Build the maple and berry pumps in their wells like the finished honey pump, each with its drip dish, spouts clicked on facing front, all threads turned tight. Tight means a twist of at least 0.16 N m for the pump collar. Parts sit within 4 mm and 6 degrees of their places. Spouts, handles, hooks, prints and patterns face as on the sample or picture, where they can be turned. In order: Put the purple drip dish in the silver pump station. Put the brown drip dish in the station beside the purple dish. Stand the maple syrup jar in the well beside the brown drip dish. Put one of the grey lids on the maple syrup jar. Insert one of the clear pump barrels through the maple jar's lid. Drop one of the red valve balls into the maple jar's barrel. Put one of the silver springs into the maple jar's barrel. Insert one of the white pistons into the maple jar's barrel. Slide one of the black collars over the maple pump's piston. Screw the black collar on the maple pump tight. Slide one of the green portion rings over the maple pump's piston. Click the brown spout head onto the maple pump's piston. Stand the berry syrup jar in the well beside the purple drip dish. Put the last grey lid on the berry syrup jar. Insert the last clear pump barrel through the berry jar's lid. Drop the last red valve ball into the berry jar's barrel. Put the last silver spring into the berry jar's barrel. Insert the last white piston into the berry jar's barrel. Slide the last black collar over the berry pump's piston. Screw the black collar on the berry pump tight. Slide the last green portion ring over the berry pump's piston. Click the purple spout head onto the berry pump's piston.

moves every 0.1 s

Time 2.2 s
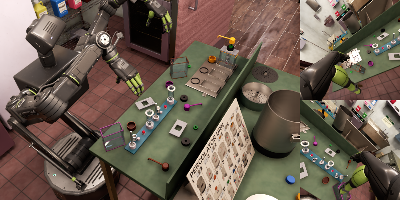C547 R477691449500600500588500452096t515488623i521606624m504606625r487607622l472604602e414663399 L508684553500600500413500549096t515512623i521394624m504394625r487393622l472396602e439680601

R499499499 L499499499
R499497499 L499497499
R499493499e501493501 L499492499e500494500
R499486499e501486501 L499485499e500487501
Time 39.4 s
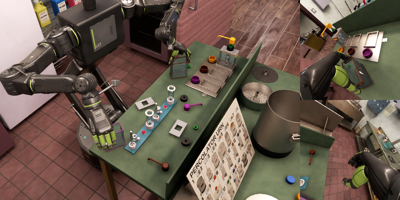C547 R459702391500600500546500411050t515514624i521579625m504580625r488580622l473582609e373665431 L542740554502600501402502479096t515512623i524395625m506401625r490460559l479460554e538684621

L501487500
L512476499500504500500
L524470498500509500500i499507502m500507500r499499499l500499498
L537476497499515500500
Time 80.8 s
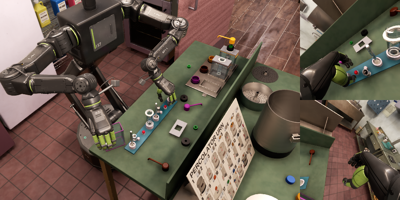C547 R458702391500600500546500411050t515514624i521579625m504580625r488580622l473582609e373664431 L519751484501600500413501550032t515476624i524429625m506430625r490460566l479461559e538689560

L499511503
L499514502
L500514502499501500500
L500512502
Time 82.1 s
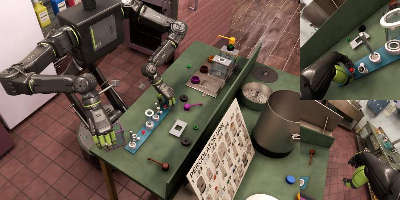C547 R458702391500600500546500411050t515514624i521579625m504580625r488580622l473582609e373664431 L519760484501600499414502550021t515471624i524435625m506436625r490460566l479461559e537694561

Lt500496500i500505500m500505500
Lt500496500i500505500m500505500
Lt500496500i500505500m500505500
Lt500496500i500505500m500505500
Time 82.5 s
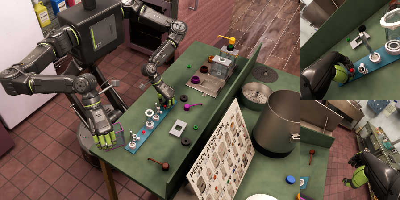C547 R458702391500600500546500411050t515514624i521579625m504580625r488580622l473582609e373664431 L519760484501600499414502550011t515467625i524441626m506441626r490460566l479461559e537694561

Lt500499500i500501500m500501500
Lt500494498i499502499m500503498r500500498l500499499
Lt501491497i499503498m500504497r500500497l500500497
Li499504498
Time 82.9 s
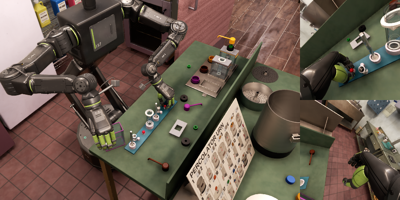C547 R458702391500600500546500411050t515514624i521579625m504580625r488580622l473582609e373664431 L519760484501600499414502550009t515465624i524441626m507442626r490460565l479461558e537694561

L499499501t501492498i499506499m499506498r500500497l501500497
Li499506499r500500497
Ll501499498
Lr500500497l500500498
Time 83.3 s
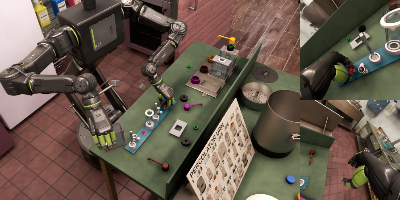C547 R458702391500600500546500411050t515514624i521579625m504580625r488580622l473582609e373664431 L519759484501600499414502550008t515465624i524442626m506442626r491460561l479461555e537694561

L499498502
L499493502m500506497r500500497l500500498e501494498
L501485502500499500500e503488499
L508474507
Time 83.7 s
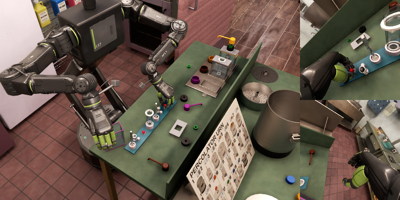C547 R458702391500600500546500411050t515514624i521579625m504580625r488580622l473582609e373664431 L519757485501600499413502550008t515465624i524442626m506443625r491460558l479461553e537691561

L518467514500498500500i499505498m500504498r499499498l500499499
L529468522500497500500
L536473528500497500500
L540479532500497500500e511484542
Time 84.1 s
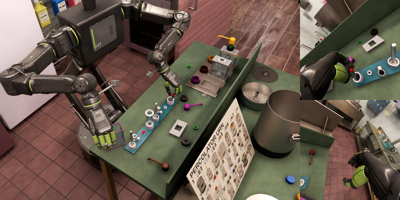C547 R458702391500600500546500411050t515514624i521579625m504580625r488580622l473582609e373664431 L530744493502600499412502547008t515465624i524442626m506443625r490459557l479460552e542684573

L542482533500496500500r500498499l500499499e508483542
L542484532500496500500
L542484533500496500500
L542484533500496500500
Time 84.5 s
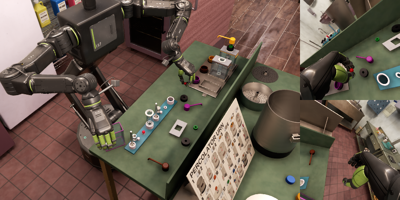C547 R458702391500600500546500411050t515514624i521579625m504580625r488580622l473582609e373664431 L548737507502600499409502542008t515465624i524442626m506443625r490458556l478459551e545678592

L541484533500496500500
L541485533500496500500
L542484532500496500500e495491531
L542484532500496500500e495491527
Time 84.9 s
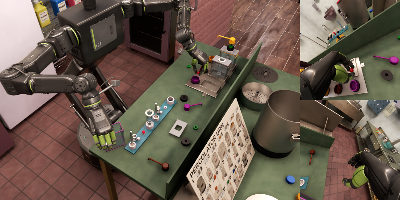C547 R459702391500600500546500411050t515514624i521579625m504580625r488580622l473582609e373664431 L566730521501600499407501536008t515465624i524442626m506443625r490458556l478459551e543675608

L541484533500496500500e493494523
L541484533500496499500e493494521
L542485532500496499500
L541486532500496500500
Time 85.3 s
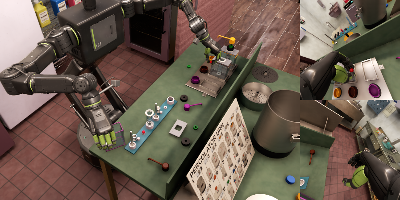C547 R459702392500600500546500411050t515514624i521579625m504580625r488580622l473582609e373664431 L585724535501600500405501531008t515465624i524442626m506443625r490458556l478459551e540672618

L538487530500496500500
L533492527500497499500
L526497521500497499500
L516503514
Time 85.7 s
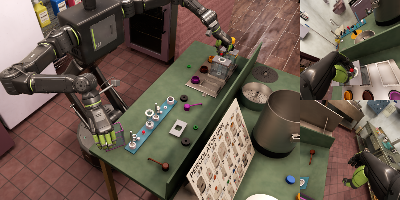C547 R459702392500600500546500411050t515514624i521579625m504580625r488580622l473582609e373664431 L600721547501600499403501526008t515465624i524442626m506443625r490458556l478459551e538672622

L507505506
L501504502
hold
hold
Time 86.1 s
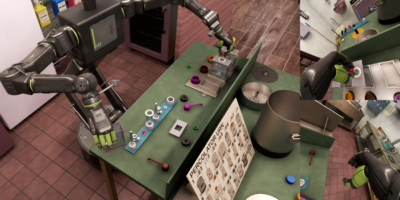C547 R459702392500600500546500411050t515514624i521579625m504580625r488580622l473582609e373664431 L602722548501600500403501525008t515465624i524442626m506443625r490458556l478459551e538673622

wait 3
Lt500491497m500503499r500499500
L498499500
hold
hold
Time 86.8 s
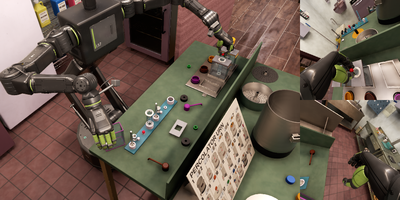C547 R459702392500600500546500411050t515514624i521579625m504580625r488580622l473582609e373664431 L601723548501600500403502525008t515465624i524442626m506443626r490457556l478459551e538673622

hold
L500500501
L500501500500501500500
L500502500500502500500
L500503501500502500500
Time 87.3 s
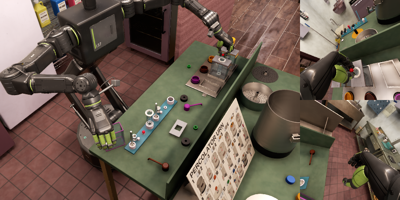C547 R459702392500600500546500411050t515514624i521579625m504580625r488580622l473582609e373664431 L602723548501600500404501527008t515465624i524442626m506443626r490457556l478459551e538673622

L500504501
L499503501500501500500
L499502500t500496499i499503499m500502499
Lt500499500i500501500m500501500
